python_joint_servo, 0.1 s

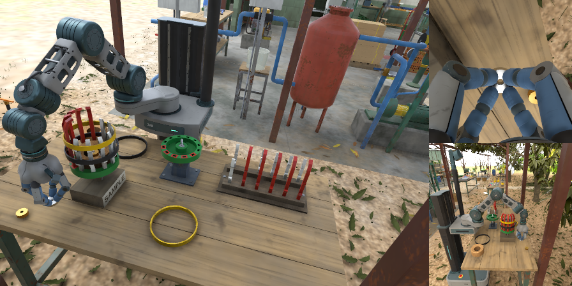R joints 35 -29 38 95 0 47 63, 618 -144 69, 0 0 -100, 36 -93 0, 16, tips 0 -18 156, 17 0 157, 0 17 156, -17 0 157. Torso joints 565. Base. Camera 1080 421 714, -82 -14 -56, -23 97 10
arm.servo_j([0.619, -0.506, 0.670, 1.653, -0.004, 0.817, 1.092])
arm.gripper.move(0.016)
arm.move_thumb(0.000, -0.018, 0.156)
arm.move_index(0.017, 0.000, 0.157)
arm.move_middle(0.000, 0.017, 0.156)
arm.move_ring(-0.017, 0.000, 0.157)
torso.move(0.565)
base.move(0.000, 0.000, 0.000)

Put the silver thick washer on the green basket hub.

arm.servo_j([0.573, -0.499, 0.637, 1.592, -0.004, 0.911, 1.097])
arm.gripper.move(0.001)
arm.move_thumb(0.000, -0.005, 0.150)
arm.move_index(-0.003, 0.000, 0.145)
arm.move_middle(0.000, -0.002, 0.145)
arm.move_ring(0.003, 0.000, 0.145)
